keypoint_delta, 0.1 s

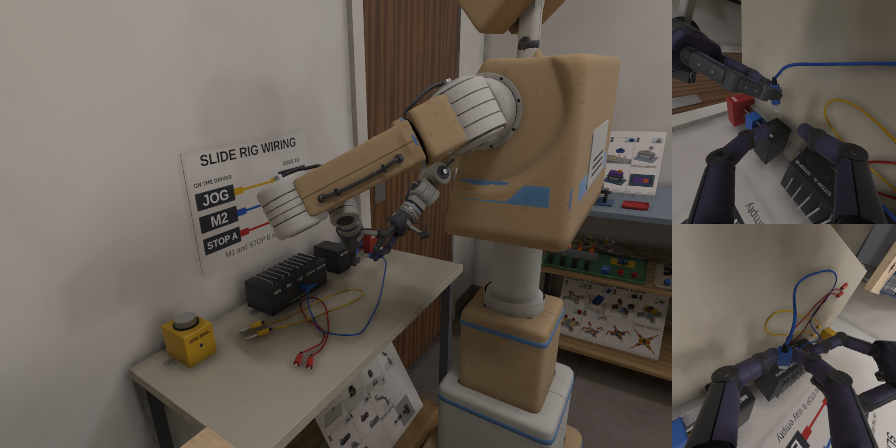R 86 454 1055, -66 61 -44, -19 -70 -69, 9, tips 0 -13 145, 0 13 146. L 35 425 1020, 15 73 67, -22 69 -69, 30, tips 0 24 146, 0 -23 147. Base. Camera 550, -2 32 95, 100 6 0

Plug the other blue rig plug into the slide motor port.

R499499497498500506500515518t500523487i500467481 L472477470492519468502524482t500500500i500499500 B500500500
